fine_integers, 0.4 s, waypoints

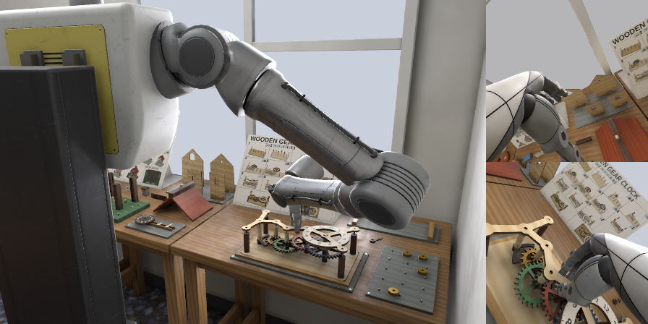R 445 -332 94, 1 -3 -100, 97 25 1, 9, tips 17 38 134, 26 64 135, 7 64 135, -11 47 60. L 649 201 370, 0 0 -100, -100 0 0, 104, tips 9 10 133, 25 -112 135, 7 -113 135, -11 -113 131. Base. Camera -565 -525 607, 90 32 -29, 33 -94 -2
44516,-33202,9433,19006,24663,-220,924,1660,3839,13352,2590,6374,13525,733,6391,13494,-1065,4689,6015,64922,20137,36960,22221,-22200,-37,10370,877,991,13309,2490,-11247,13484,650,-11254,13532,-1137,-11321,13130,0,0,0

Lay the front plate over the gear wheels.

44520,-33244,9199,19002,24657,-230,0,1757,6334,12278,2360,5147,13088,615,5098,12881,-1064,4696,6018,64937,20141,36948,22215,-22195,-22,10370,877,991,13309,2491,-11247,13484,650,-11254,13532,-1137,-11321,13130,-5,15,3
